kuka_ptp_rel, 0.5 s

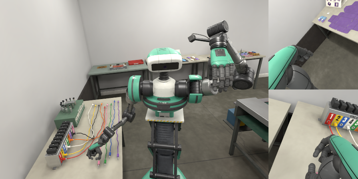R joints -15 14 17 121 -15 -84 85, 366 -449 916, 34 1 -94, 2 -100 0, 8, tips 18 31 106, 18 63 108, 6 43 74, -10 40 66, -22 39 59. L joints 128 45 -65 87 88 -115 41, 408 224 1500, 0 0 -100, -100 0 0, 96, tips 15 12 123, 21 -106 124, 4 -106 125, -13 -107 122, -28 -104 102. Torso joints 371. Base. Camera 1066 63 1766, -88 -24 -40, -22 97 -9

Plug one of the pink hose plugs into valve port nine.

R: PTP_REL {A1 0.34, A2 0.02, A3 -0.30, A4 -0.29, A5 -0.23, A6 -0.15, A7 0.05}
R: GRIP(7.5)
L: PTP_REL {A1 -0.21, A2 -0.07, A3 -0.16, A4 -0.42, A5 -0.21, A6 0.25, A7 -0.38}
SET_base({forward -110.8, left -62.3, turn_left 9.22})
